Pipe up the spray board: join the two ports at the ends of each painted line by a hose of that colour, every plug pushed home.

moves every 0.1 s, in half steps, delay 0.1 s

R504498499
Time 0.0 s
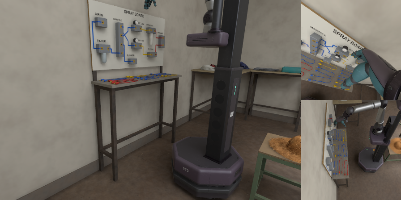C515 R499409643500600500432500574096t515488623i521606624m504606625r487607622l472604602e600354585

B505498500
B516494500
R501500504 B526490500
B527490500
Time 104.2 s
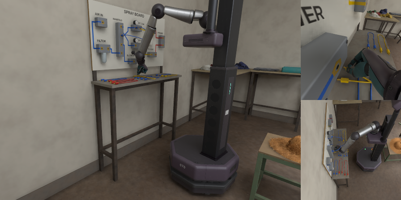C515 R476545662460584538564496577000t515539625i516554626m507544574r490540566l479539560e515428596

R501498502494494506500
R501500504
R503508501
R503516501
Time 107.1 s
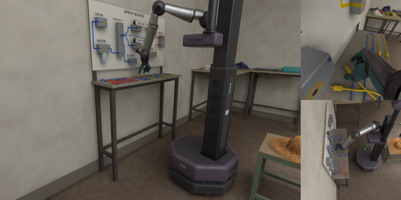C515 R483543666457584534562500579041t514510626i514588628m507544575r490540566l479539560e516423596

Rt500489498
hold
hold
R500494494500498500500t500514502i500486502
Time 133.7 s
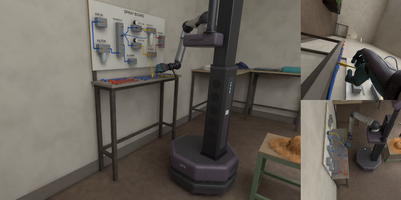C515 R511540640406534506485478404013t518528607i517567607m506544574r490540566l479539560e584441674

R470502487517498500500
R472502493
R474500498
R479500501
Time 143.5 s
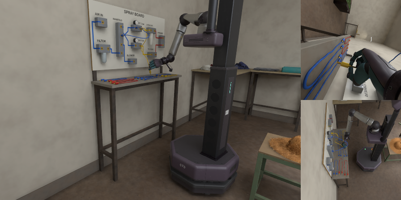C515 R498534645412546514479491403000t517536606i521552608m507545563r490542557l478541552e576427671

R504472501514490504500
R508454504523482507500
R511440509532476508500
R515428514537470510500
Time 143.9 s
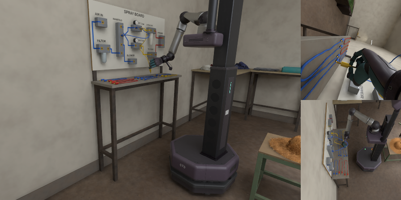C515 R498531645411543513484496401000t517536606i521552608m507545563r490542556l478542551e576424670

R517418519541468509500
R520414521541466509500
R521412524541466509500
R522414526541468509500
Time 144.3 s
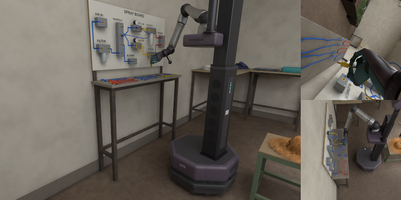C515 R501517648407536505502519402000t517536606i521552608m507545563r490542556l478542551e577410666

R522416528542468511500
R523416530542468511500
R523414530542468511500
R524414532541468509500
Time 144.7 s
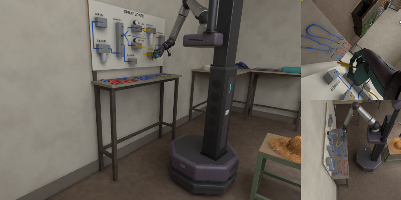C515 R504504652405530496517541410000t517536606i521552608m507545563r490542556l478542551e579396659

R524416534541468509500
R524416534541466509500
R524418534541466509500
R522416535541466509500
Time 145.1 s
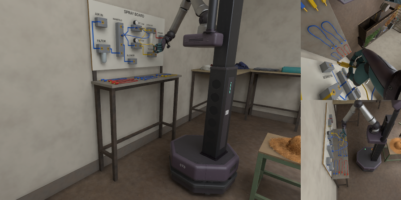C515 R507491657405527486529561426000t517536606i521552608m507545563r490542556l478542551e581384651

R523418536542468511500
R522416539542468511500
R522418539542468511500
R522418539541468509500
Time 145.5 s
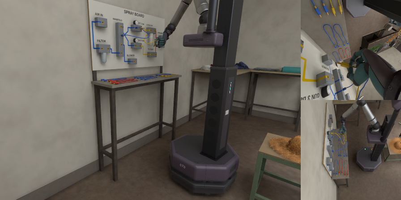C515 R511478663407527475536577448000t517537606i521552608m507545563r490542556l478542551e584375643

R520418540541468509500
R519418542539468510500
R517418543540468512500
R516420545542468511500
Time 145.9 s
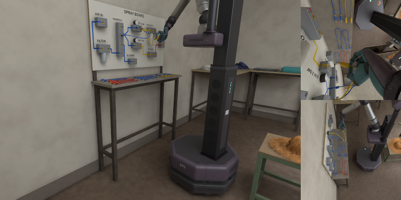C515 R514465669411529465539588473000t517537606i521552608m507545563r490542556l478542551e587369635

R512422547542468511500
R505430547541468509500
R499440545537470509500
R493454541532474508500
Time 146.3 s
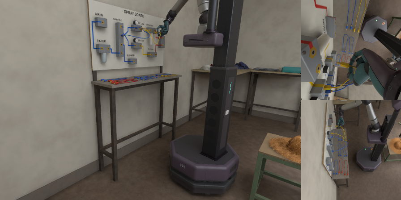C515 R515454676416532457536593500000t517537606i521552608m507545563r490542556l478542551e590366631

R488470534525480506500
R490482520516488505500
hold
hold
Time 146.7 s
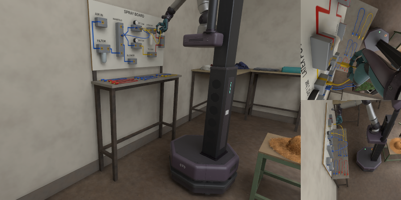C515 R514450681420536452533593515000t517537606i521552608m507545563r490542556l478542551e590366630

hold
hold
hold
R491504503503504503500
R482508508504508505500
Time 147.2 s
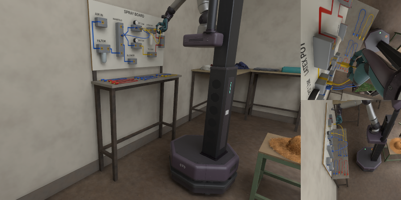C515 R514449681420536452532593517000t517537606i521552608m507545563r490542556l478542551e590366630

R478508510504508505500
R480504511
R487500511
R491498510
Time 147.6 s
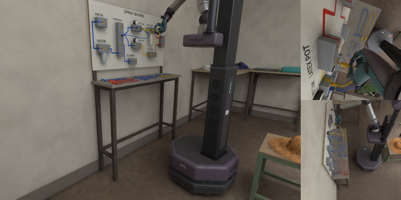C515 R510450683417535456530594517000t517537606i521552608m507545563r490542556l478542551e589366631

R492498509
R492498507
R492498507
R490498508
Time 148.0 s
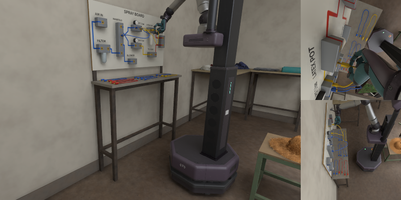C515 R509450684417535456530594517000t516537606i521552608m507545563r490542556l478542551e588367632

hold
hold
hold
R501496502
R507496496
